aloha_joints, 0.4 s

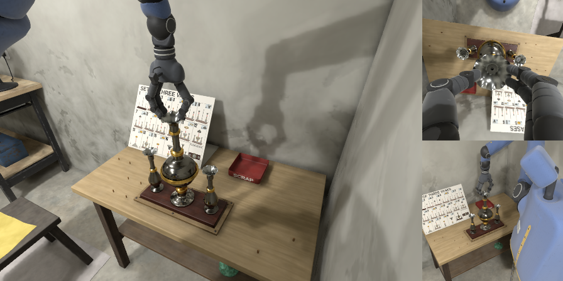R joints 29 135 -56 132 -50 16 78, 273 -699 1147, 2 0 -100, 87 49 1, 52, tips 0 -36 175, 15 38 177, -15 39 177. Torso joints 807. Base. Camera -375 -378 1493, 67 -50 -54, -61 -79 -2
[0.498, 2.349, -0.977, 2.312, -0.878, 0.281, 1.355, 0.34, 0.000, -0.036, 0.175, 0.015, 0.038, 0.177, -0.015, 0.039, 0.177, 0.807, 0.000, 0.000, 0.000]

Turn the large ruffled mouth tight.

[0.518, 2.325, -0.978, 2.309, -0.911, 0.270, 1.846, 0.42, 0.000, -0.044, 0.177, 0.015, 0.042, 0.178, -0.015, 0.043, 0.178, 0.806, 0.000, 0.000, 0.000]
